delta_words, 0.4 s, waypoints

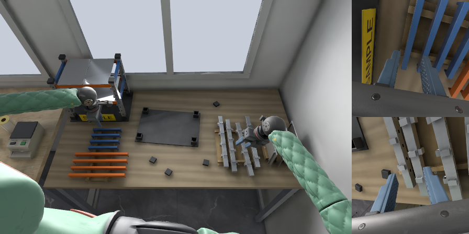R 287 976 546, -40 91 13, 91 41 -6, 40. L -433 997 704, 0 100 0, -1 0 -100, 32. Base. Camera 1107, -2 81 59, 100 3 0

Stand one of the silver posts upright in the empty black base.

R right 33 down 27 away 14 tipnear 6 ccw 9 tipright 22 L right 0 B500500500
